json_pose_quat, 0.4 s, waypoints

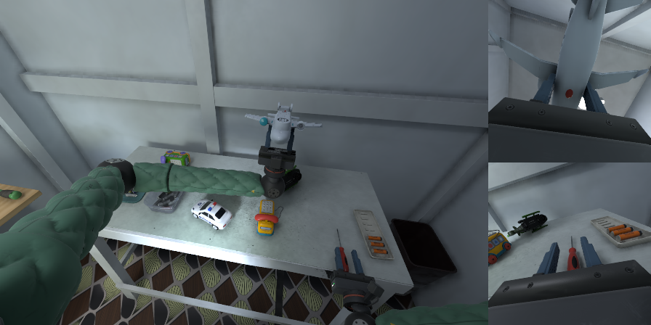R 509 -266 40, 100 -2 -2, -2 -100 -1, 42. L 666 -13 394, 17 -4 98, 6 100 3, 51. Base. Head 9 39. Camera 148 10 685, 76 13 -64, 16 -99 0
{"right": {"position": [0.509, -0.266, 0.040], "rotation": [0.004, 0.715, -0.010, 0.699], "gripper": 0.042}, "left": {"position": [0.666, -0.013, 0.394], "rotation": [0.996, 0.016, 0.087, -0.030], "gripper": 0.051}, "base": [0.000, 0.000, 0.000], "head": [0.164, 0.681]}

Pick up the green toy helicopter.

{"right": {"position": [0.561, -0.267, 0.117], "rotation": [0.004, 0.820, -0.007, 0.572]}, "left": {"position": [0.713, 0.040, 0.396], "rotation": [0.921, 0.062, 0.363, -0.125], "gripper": 0.041}}
